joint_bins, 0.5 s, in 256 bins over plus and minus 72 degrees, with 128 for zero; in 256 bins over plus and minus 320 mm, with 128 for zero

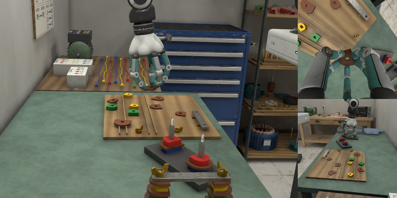R joints -2 37 101 3 52 -76, 564 28 165, -17 4 -99, 25 97 0, 38, tips 0 -26 146, 25 -5 144, 18 18 145, -17 23 145, -27 -10 146. Torso joints 763. Base. Camera 671 1071 451, -9 -95 -31, -100 9 4

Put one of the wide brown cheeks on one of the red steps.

104 116 141 126 113 192 37 128 128 128 128 128 128 128 128 128 128 128 128 128 128 128 128 128 128 128
